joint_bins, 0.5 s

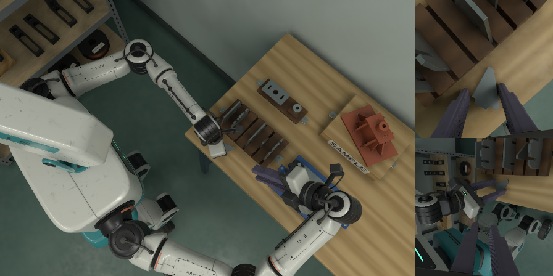R joints 95 60 -66 72 -47 115 28, 428 -303 260, -22 66 -71, 0 -73 -68, 19. L joints 88 -6 -92 82 78 -83 66, 436 -133 15, 19 -8 -98, -39 -92 0, 49. Torso joints 343. Base. Camera 225 -338 1155, 16 22 -96, 81 -59 0

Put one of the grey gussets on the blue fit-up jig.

128 128 128 128 128 128 128 38 128 128 127 127 127 128 128 64 128 128 128 128
